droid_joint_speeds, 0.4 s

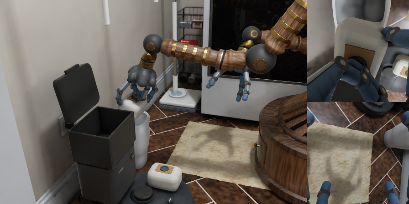R joints -19 -17 -2 120 23 -75 54, 455 26 380, 27 52 -81, 84 -54 -6, 195, tips 0 -110 179, 109 0 179, 0 109 179, -109 0 179. L joints -8 25 13 76 -5 -80 48, 819 250 383, 35 1 -94, -56 -79 -23, 120, tips 0 71 179, -26 0 110, 0 -69 180, 15 0 140. Torso joints 21. Camera 239 1444 1013, 34 -83 -44, -93 -36 -4

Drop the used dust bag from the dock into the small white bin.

[0.00, 0.00, 0.00, 0.00, 0.00, 0.00, 0.00, 0.00, 0.000, 0.000, 0.000, 0.000, 0.000, 0.000, 0.000, 0.000, 0.000, 0.000, 0.000, 0.000, -0.06, 0.33, -0.04, -0.77, -0.03, 0.39, 0.13, 0.46, 0.000, 0.000, 0.000, 0.000, 0.000, 0.000, 0.000, 0.000, 0.000, 0.000, 0.000, 0.000, 0.000]
